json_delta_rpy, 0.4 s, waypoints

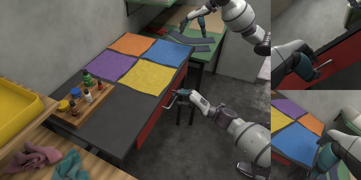R 644 -241 970, 0 0 -100, 100 0 0, 119, tips 21 -14 152, 30 130 154, 6 130 155. L 573 148 784, 88 0 -47, -47 0 -88, 30, tips 22 -33 153, 30 -83 155, 6 -83 154. Base. Camera 352 871 1560, 41 -61 -68, -86 -50 -7

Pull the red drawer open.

{"right": {"thumb": {"thumb_x": 0.0, "thumb_y": 0.1, "thumb_z": 0.0}, "index": {"index_x": 0.0, "index_y": -0.1, "index_z": 0.0}}, "left": {"position": {"x": 20.5, "y": 0.5, "z": -10.3}, "thumb": {"thumb_x": 0.1, "thumb_y": 0.3, "thumb_z": 0.1}, "index": {"index_x": 0.0, "index_y": 0.5, "index_z": -0.4}, "middle": {"middle_x": 0.0, "middle_y": 0.3, "middle_z": -0.1}}}
